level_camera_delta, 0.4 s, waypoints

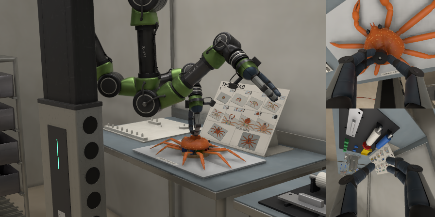R 347 239 1471, 68 71 -20, 26 3 97, 25, tips 0 -21 145, 12 20 147, -12 21 147. L 122 444 1869, -1 99 11, 15 11 -98, 23, tips 0 21 143, 12 -19 145, -12 -19 146. Base. Camera 1436, 0 18 98, 100 2 0

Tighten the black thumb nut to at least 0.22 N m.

R500500500500500500500t500500499i500500500m500500500 L499500499499558501501t500502500i500498500m500498500 B500500500
